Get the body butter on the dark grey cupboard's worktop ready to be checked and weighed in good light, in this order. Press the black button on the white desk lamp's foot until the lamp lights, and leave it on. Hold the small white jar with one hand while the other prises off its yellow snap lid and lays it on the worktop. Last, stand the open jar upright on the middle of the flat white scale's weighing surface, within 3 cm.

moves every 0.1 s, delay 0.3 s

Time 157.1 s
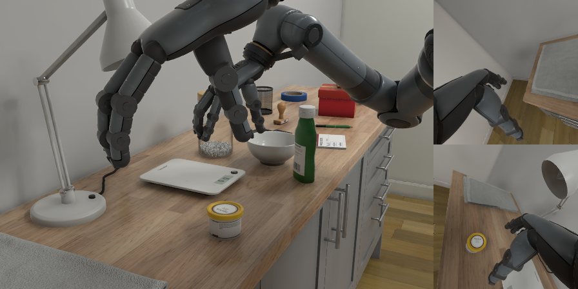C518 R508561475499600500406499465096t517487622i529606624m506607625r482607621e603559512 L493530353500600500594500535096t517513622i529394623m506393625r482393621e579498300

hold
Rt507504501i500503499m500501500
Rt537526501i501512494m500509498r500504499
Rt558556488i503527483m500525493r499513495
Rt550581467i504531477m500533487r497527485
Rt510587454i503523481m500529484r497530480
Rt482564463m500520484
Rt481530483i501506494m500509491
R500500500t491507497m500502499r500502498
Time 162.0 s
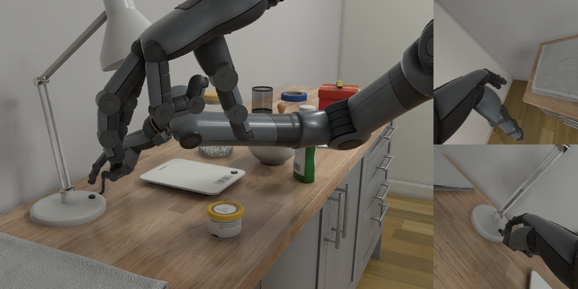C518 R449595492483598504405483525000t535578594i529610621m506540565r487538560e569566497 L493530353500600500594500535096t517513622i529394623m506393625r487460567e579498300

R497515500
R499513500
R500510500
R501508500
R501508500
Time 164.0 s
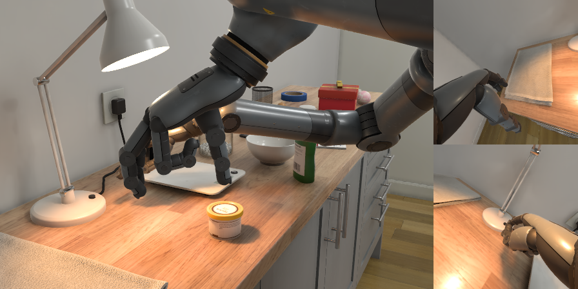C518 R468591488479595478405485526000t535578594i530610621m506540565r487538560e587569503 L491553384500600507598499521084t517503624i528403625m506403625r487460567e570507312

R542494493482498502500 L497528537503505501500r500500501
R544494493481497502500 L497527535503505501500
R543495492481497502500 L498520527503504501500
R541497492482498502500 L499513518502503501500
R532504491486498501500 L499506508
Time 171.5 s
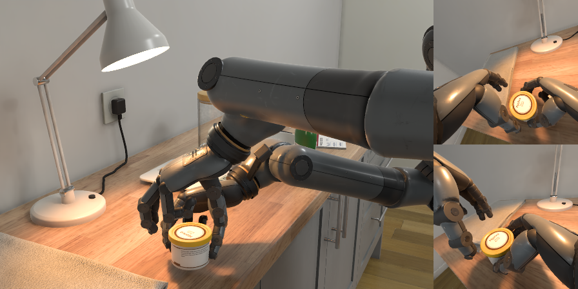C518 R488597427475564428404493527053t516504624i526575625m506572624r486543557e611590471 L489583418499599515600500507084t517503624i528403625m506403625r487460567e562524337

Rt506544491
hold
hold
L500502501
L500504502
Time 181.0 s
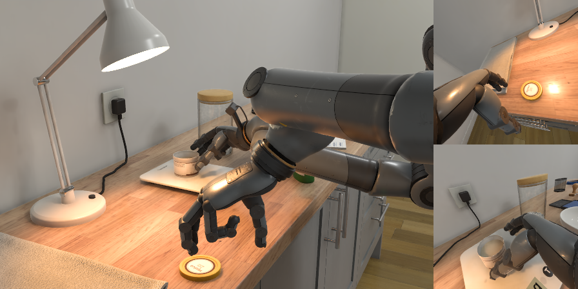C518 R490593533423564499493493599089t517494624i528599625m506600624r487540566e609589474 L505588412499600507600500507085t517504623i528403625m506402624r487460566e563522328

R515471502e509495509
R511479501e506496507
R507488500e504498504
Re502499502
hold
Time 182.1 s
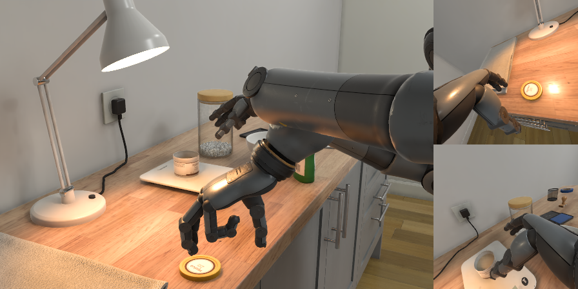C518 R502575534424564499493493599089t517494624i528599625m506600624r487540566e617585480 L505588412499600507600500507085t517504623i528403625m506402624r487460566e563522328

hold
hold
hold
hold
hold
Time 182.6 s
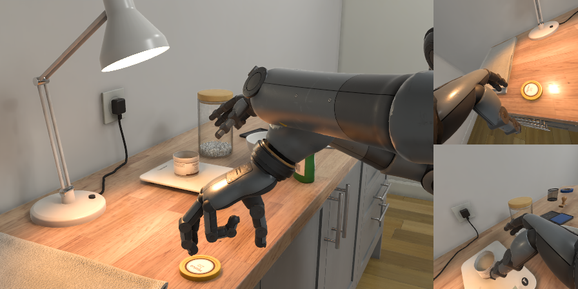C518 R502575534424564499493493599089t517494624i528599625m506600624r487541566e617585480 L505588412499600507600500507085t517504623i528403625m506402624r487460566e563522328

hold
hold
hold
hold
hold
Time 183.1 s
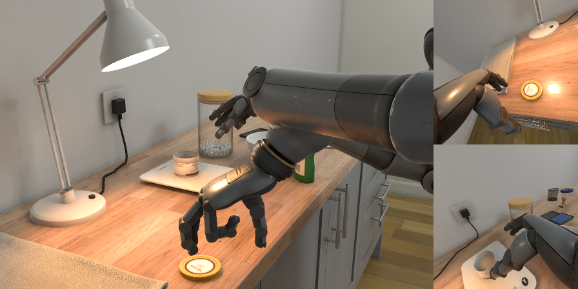C518 R502575534424564499493493599089t517494624i528599625m506600624r487541566e617585480 L505588412499600507600500507085t517504623i528403625m506402624r487460566e563522328

done
